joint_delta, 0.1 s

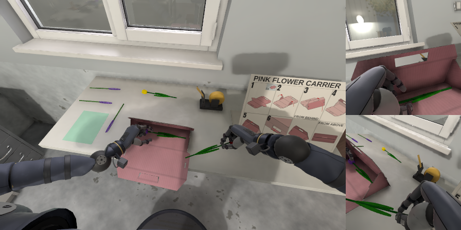R joints 35 67 -58 130 45 -41 52, 431 -147 856, -1 37 -93, 93 35 13, 0, tips 16 37 124, 17 52 125, 6 45 65, -10 42 58, -21 41 53. L joints 21 65 -70 117 -71 -29 152, 458 160 807, 44 -60 -67, -82 3 -57, 14, tips 15 -26 124, 16 -68 125, 6 -43 73, -10 -41 65, -21 -38 58. Torso joints 658. Base. Head 8 50. Camera 126 11 1365, 64 9 -77, 14 -99 0

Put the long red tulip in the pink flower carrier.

R472425515554363362638501t501511496i502489496m500500499r500501499l500501499 L477544498561524471467501t500501500i500500500m500500501r500501501l500500500 B500500500
